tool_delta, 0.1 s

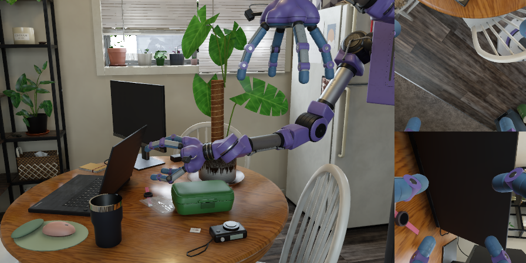R -147 369 1179, -95 22 23, 5 -61 79, 119, tips 0 -70 179, 69 0 179, 0 69 179, -69 0 179. L 216 47 842, -1 100 0, -9 0 100, 195, tips 0 110 179, 110 0 179, 0 -110 179, -110 0 179. Camera 1299, 0 22 98, 100 1 0

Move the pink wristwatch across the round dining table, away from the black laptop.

R475501541502480499501t500500500i500500500m500500500r500500500 L500500500500500500500
